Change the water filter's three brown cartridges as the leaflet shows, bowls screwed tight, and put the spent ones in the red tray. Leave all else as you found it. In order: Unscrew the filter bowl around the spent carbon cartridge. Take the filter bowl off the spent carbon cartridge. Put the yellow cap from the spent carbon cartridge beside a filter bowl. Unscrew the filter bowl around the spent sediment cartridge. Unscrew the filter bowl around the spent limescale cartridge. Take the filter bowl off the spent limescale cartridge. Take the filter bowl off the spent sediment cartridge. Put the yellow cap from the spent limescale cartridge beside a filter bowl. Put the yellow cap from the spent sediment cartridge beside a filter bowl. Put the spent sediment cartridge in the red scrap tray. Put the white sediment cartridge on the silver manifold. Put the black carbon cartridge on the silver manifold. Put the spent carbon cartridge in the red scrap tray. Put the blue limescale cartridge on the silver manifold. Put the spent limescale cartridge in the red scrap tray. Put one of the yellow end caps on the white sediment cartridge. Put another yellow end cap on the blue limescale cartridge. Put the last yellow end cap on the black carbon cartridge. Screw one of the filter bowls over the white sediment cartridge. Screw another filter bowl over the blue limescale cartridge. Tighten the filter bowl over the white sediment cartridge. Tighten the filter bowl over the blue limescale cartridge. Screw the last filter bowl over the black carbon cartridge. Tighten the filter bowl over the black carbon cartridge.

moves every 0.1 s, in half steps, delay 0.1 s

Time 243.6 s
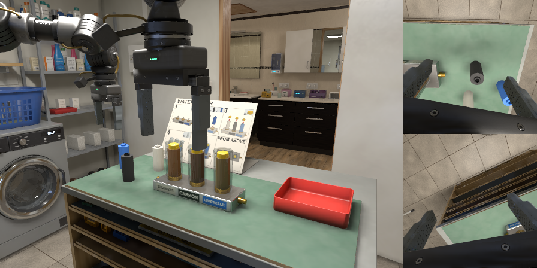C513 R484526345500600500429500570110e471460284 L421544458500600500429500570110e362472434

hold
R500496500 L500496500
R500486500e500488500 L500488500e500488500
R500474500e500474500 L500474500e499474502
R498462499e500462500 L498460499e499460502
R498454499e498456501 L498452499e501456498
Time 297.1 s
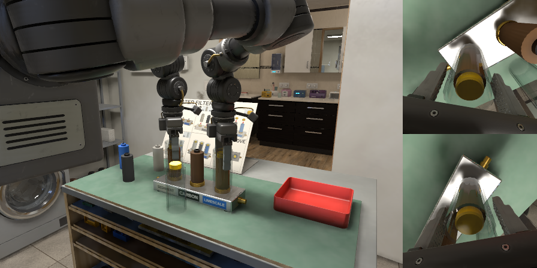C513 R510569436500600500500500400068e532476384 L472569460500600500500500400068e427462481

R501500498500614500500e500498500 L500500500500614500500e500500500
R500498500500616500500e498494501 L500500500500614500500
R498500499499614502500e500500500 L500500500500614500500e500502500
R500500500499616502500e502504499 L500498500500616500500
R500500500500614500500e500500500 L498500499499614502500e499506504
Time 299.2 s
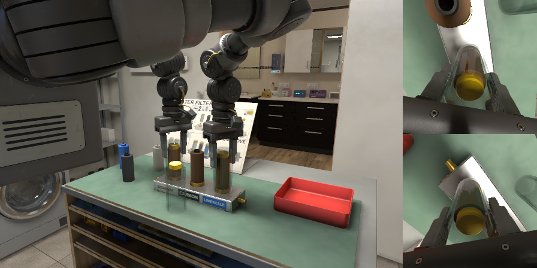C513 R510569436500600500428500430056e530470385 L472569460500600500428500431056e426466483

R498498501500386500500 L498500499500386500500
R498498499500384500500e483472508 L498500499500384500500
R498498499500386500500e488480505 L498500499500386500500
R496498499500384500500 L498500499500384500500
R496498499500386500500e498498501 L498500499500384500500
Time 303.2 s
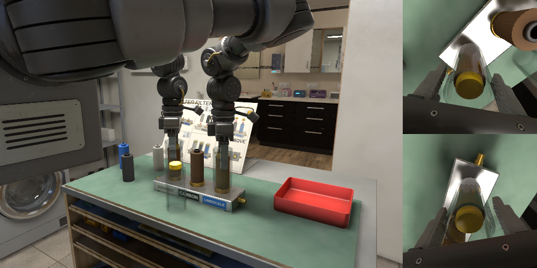C513 R510568436500600500480500402067e532475384 L472569460500600500481500402069e427461480

R501500498499616502500 L501498498500616500500
R500498500499614502500e499498502 L500500500500614500500e497502503
R500500500500614500500 L502500501500614500500e500502500
R499500502500616500500e498494501 L500500500500616500500
R498500499500616500500e499500502 L499498502500616500500e500500500
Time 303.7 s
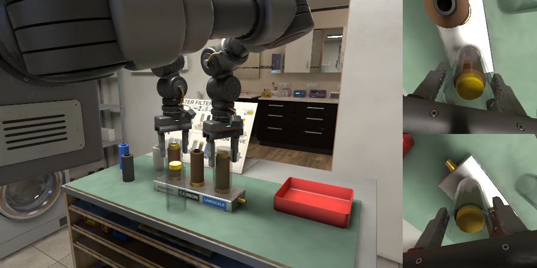C513 R510569436500600500405500468067e532476384 L472569460500600500405500468069e427461480

R498498499500616500500e497498503 L500498500500616500500
R501500498499606502479e500500500 L498502499500606500478
R500500500499568502500 L500500500500568500500
R500500500500524500500
hold
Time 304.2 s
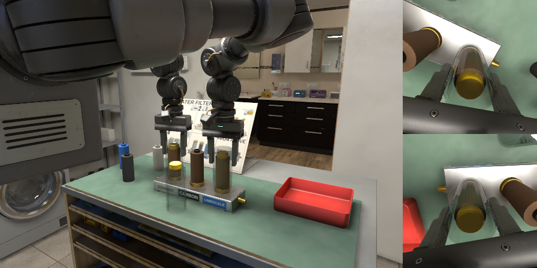C513 R510568436500600500408500538056e532476384 L472569460500600500408500538057e427460479

R500500500
hold
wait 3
R500500500500454500500 L500498500500454500500
R500500500500406500500e493478502 L500498500500408500500
R500500500501384498500 L500498500500386500500
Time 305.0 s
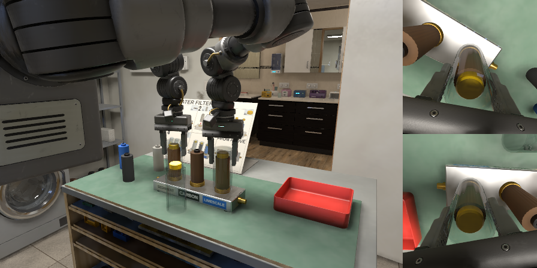C513 R510568436500600500400500506056e532474385 L472568460500600500400500506057e427462480

R500500500500386500500 L500498500500386500500
R500500500500388500500e488472505 L500498500500386500500
R500500500502386501500 L500498500500384500500
R498500499502384501500 L500498500500384500500
R498500499500386500500e486474506 L500498500500386500500
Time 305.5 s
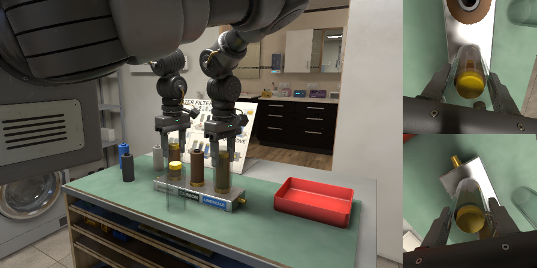C513 R510568436500600500443500418056e529467386 L472568460500600500444500417057e425468484

R498500499500384500500 L500498500500384500500
R498500499502386501500e493488502 L500498500500386500500
R498500499502386501500 L500498500500386500500e494516509
R498500499500384500500e500500500 L500498500500386500500
R498500499500384500500 L500498500500384500500
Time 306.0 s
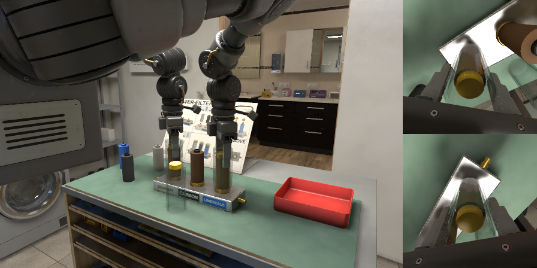C513 R510568436500600500543500410056e526463387 L472568460500600500543500410057e423473486

R498500499500384500500e505506497 L500498500500384500500e497506503
R498500499500384500500 L500498500500384500500e501494498
R499500498500386500500e502502499 L500498500500386500500
R499500498500384500500e505506497 L500498500500384500500e500498500
R499500498500384500500 L500498500500384500500e500498500
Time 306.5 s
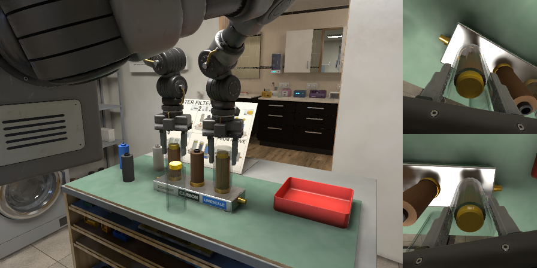C513 R510568436500600499600500492056e526464387 L472568460500600500600500492057e423474487

R499500498500386500500e501500498 L500498500500386500500e499500502
R499500498500386500500 L500498500500386500500e501494498
R501500498500386500500e502502499 L500498500500386500500
R501500498500386500500e502502499 L500498500500386500500e500498500
R501500498500386500500e505506497 L500498500500386500500e501496498
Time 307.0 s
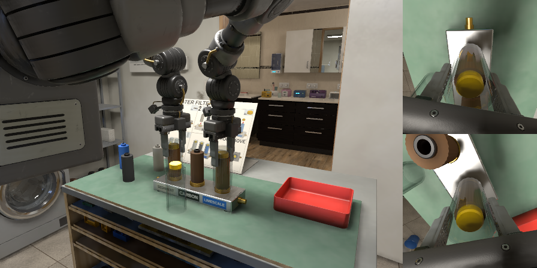C513 R510568436500600500558500582056e526463387 L472568460500600500558500582057e423474487

R501500498500384500500 L500498500500384500500
R501500498500384500500 L500498500500384500500e500500500
R500500500500392500512 L498498499500392500511e501492498
R500500500500432500500 L498498499500432500500
R500500500500482500500 L500498500500482500500
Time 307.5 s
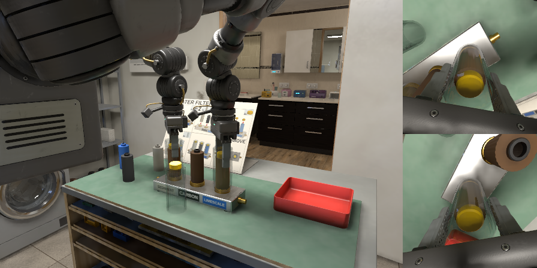C513 R510568436500600500470500596068e524460388 L472568460500600500470500596062e423474487

R500498500500544500500 L500500500500544500500
R500498500500590500500 L500500500500590500500
R501500498500612500500 L499500498500612500500e505474491
R501500498500616500500 L501500498500616500500
R500500500500616500500 L500500500500616500500
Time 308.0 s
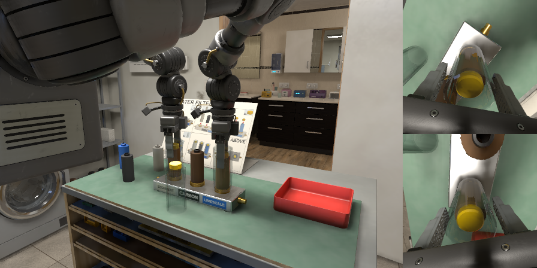C513 R510568436500600500542500591068e527465386 L472568460500600500542500591068e424470485

R500500500500614500500 L500500500500614500500
R500500500500616500500 L500498500500616500500e505474489
R500500500500614500500 L500500500500614500500
R498500499500614500500 L501500498500616500500
R500500500500614500500 L501500498500614500500e506476487
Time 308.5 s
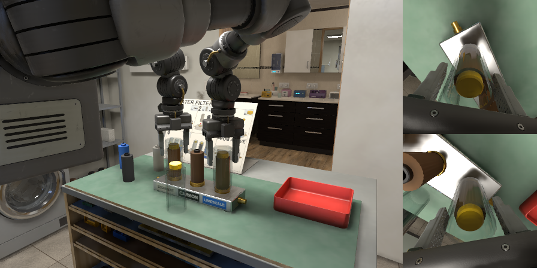C513 R510568436500600500599500510068e531472385 L472568460500600500600500510068e426465482

R500500500500614500500 L500498500500614500500
R500500500500616500500e502512501 L500498500500616500500
R498500499500616500500e500500500 L498500499500614500500e498494499
R500498500500614500500 L498500501500614500500
R498500501500614500500e500500500 L498500501498616499500e496504505
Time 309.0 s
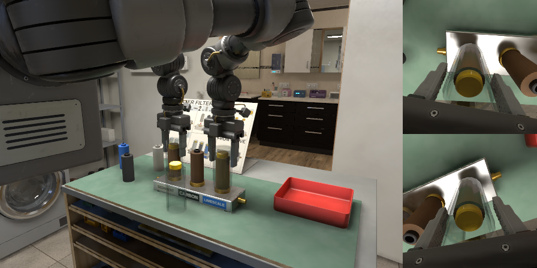C513 R510568436500600500559500419068e532475384 L472568460500600500559500419068e427461480

R500500500500614500500 L502498501498614499500
R500500500500616500500e498496501 L500500500500614500500e499504502
R501500498500608500479 L501500498501606498479
R500498500500568500500 L501500498500568500500
Re500498500
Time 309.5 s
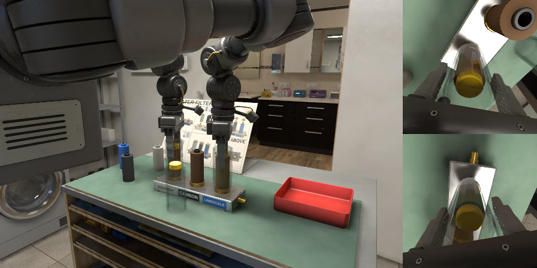C513 R510568436500600500472500404056e533476384 L472568460500600500473500404057e427460480

L500500500
hold
hold
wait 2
R498500499500452500500 L500500500500454500500
R498498499500406500500 L500498500500408500500
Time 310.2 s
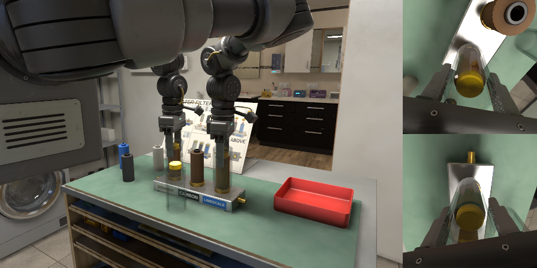C513 R510568436500600500474500403056e532475384 L472568460500600500474500403056e427461480

R498498499500388500500 L500498500500386500500
R498498499500386500500e488472505 L500498500500384500500
R500498500500384500500 L500498500500386500500
R500498500500384500500 L500498500500384500500
R500496500500386500500 L500496500500386500500e496514507
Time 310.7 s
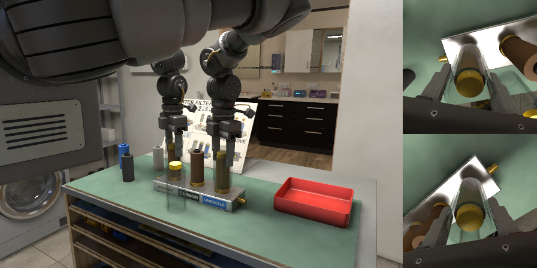C513 R510568436500600500569500428056e530469385 L472568460500600500569500427056e424468484

R500496500500386500500 L500496500500386500500
R500496500500386500500e481468507 L500496500500386500500
R500496500501386498500e486478506 L500496500500384500500
R500496500501384498500 L500496500500384500500
R500494500501384498500e498494499 L500494500500384500500
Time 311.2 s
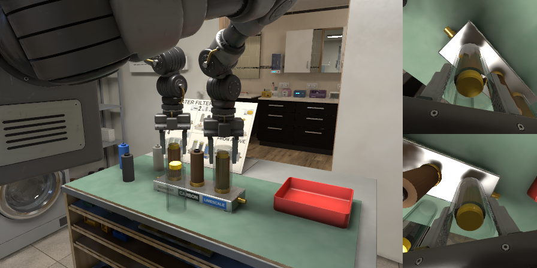C513 R510567436500600499597500523056e526463387 L472568460500600500597500523056e423473487

R500494500501386498500 L500494500500386500500e500500500
R500494500500386500500e501498498 L500494500500386500500e503492497
R500494500500384500500e501498498 L500494500500386500500e501496498
R500494500500386500500e505502497 L500494500500386500500e501492496
R500494500502386501500 L500494500500384500500
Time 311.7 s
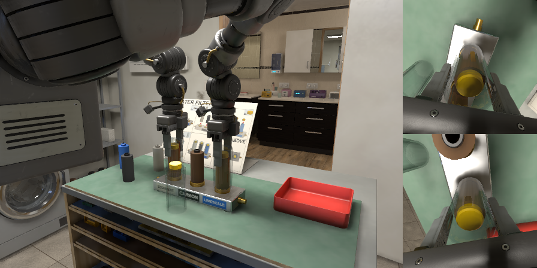C513 R510567436500600499529501596056e526463387 L472567460500600500530500595056e423473487

R500496500502392501500 L498494499500392500500
R498500499500430500500 L499500498500432500500e499510502
R498500499 L498500499500474500500
hold
R501498498500500500500 L500498500
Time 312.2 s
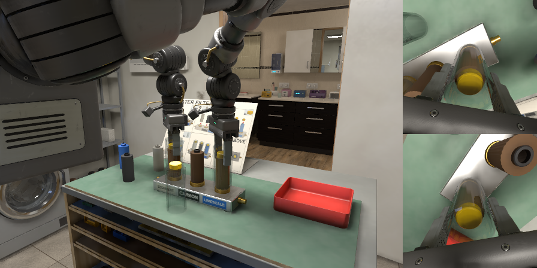C513 R510567436500600500468500595056e525460387 L472567460500600500468500595056e423475487

R501494498 L500494500500502500500
R500478500500508500500 L500478500500510500500
R498456499500520500500 L498456499500518500500e496452491
R498426499501532498500 L499426498500530500500e492420483
R499404498500538500500 L499402498500538500500e486412482
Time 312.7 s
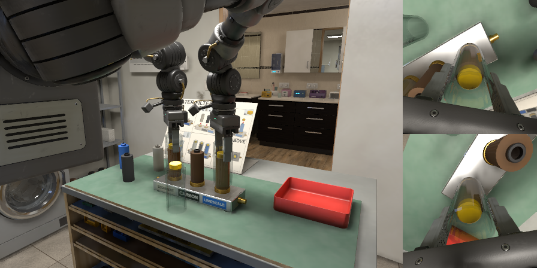C513 R510561437500600500477500597056e524455385 L472561461500600500477500597056e421466486

R501388498500542500500 L499388498500544500500e481412480
R499390496500544500500 L497390497500544500500e477418479
R496402484500544500500 L488402492500542500500e472414474
R494420467500542500500 L472418482499542502500e465420476
R491450435500542500500 L445450464499542502500e459444491
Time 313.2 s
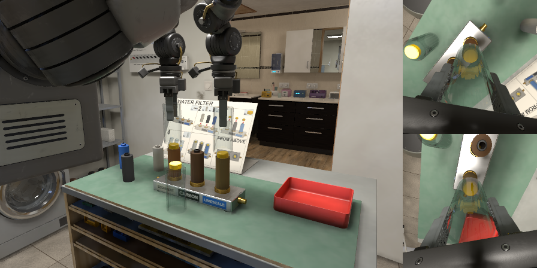C513 R510534434500600500516500599056e523440375 L470534459501600500516500599056e414443480

R488480408499544502500 L423480448500544500500e455468506
R485500394498544501500 L413500441500544500500e459482512
R487516397498542501500 L412516443499544502500
R490546423498542499500 L435546457499542502500
R492574452500542500500 L459574474499540502500
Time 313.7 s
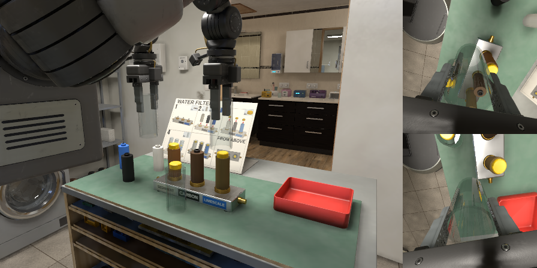C513 R507532411500600500553500585056e534440359 L451532446500600501553499585056e406440483

R497580481499534502500 L482580489498534501500
R501566496499526502500 L494566498498526499500
R500538500 L500536500500514500500
R497510497500504500500
L497498497
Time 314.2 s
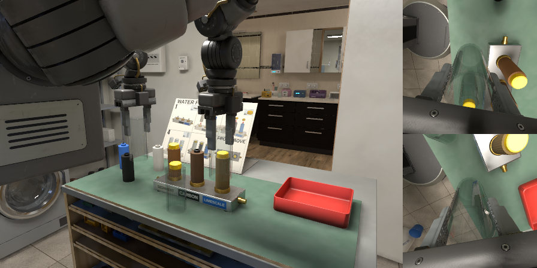C513 R507547407500600500571500571056e538449362 L447547444499600500571501570056e412449485

R499496498 L499498498501500498500
L500500500
hold
hold
hold
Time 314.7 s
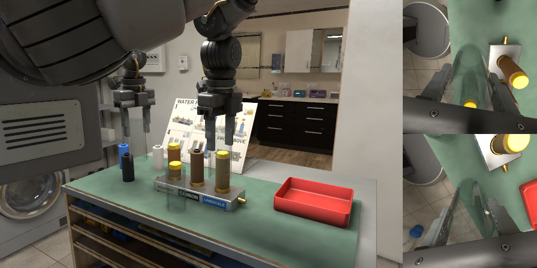C513 R506547407500600500571501571056e538449362 L447547444500600500571500570056e412450486

R497498497
hold
hold
L500498500
hold
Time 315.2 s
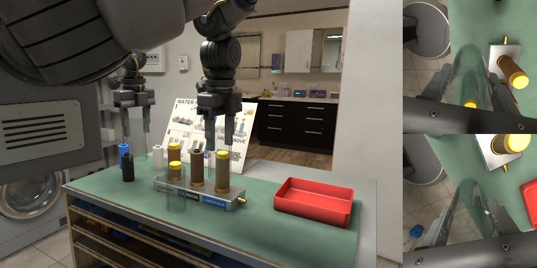C513 R506547406500600500571500571056e538449362 L447547444500600500571500570056e412449486

hold
R498524499 L498526499
R500556500 L500556500e524538504
R502588501 L500588500
R504604501e509572534 L502602501
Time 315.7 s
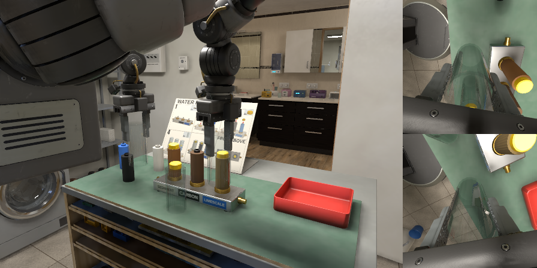C513 R506555406500600500571500571056e540457366 L447554444500600500571500570056e416457487

R500604500 L500606500
R498594499 L500594500
R498566499 L498568499
R499540498501500498516 L499540498500500500516
R501518498 L499520498
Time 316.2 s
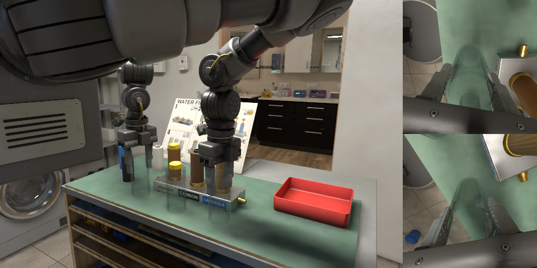C513 R506578407500600499571501571056e541473372 L447578444500600500571500570056e422476488

hold
R500502500
hold
hold
hold
